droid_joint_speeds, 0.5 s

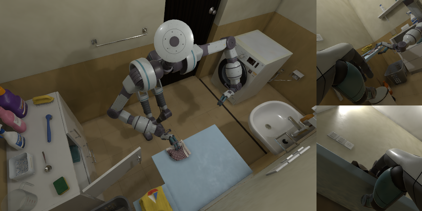R joints 11 28 -31 112 -124 -55 127, 553 -153 786, 99 -6 -12, 12 1 99, 35, tips 22 30 154, 30 86 155, 6 86 155. L joints 25 92 -47 90 5 72 41, 412 506 766, 15 -63 -76, -21 74 -65, 24, tips 21 -36 153, 30 -80 154, 6 -81 154. Torso joints 414. Base. Camera 813 -607 2055, -45 36 -82, 55 83 6

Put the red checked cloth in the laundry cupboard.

[-0.09, 0.01, 0.01, 0.09, 0.05, 0.03, -0.06, 0.73, 0.000, 0.000, 0.000, 0.000, 0.000, 0.000, 0.000, 0.000, 0.000, 0.00, 0.00, 0.00, 0.00, 0.00, 0.00, 0.00, 0.80, 0.000, 0.000, 0.000, 0.000, 0.000, 0.000, 0.000, 0.000, 0.000, 0.000, 0.000, 0.000, 0.000]
